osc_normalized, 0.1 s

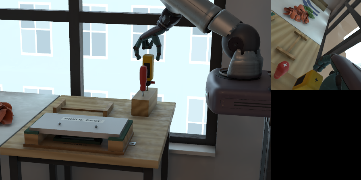R 406 -421 217, 0 0 -100, 100 -7 0, 65, tips 15 7 124, 24 87 125, 7 86 126, -10 40 66, -22 39 59. Base. Camera 156 1413 596, 16 -95 -27, -99 -17 2

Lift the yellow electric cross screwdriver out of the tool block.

[0.000, 0.000, 0.000, 0.000, 0.000, 0.000, -0.35, 0.000, 0.000, 0.000, 0.000, 0.000, 0.000, 0.000, 0.000, 0.000, 0.000, 0.000, 0.000, 0.000, 0.000, 0.000, 0.000, 0.000, 0.000]
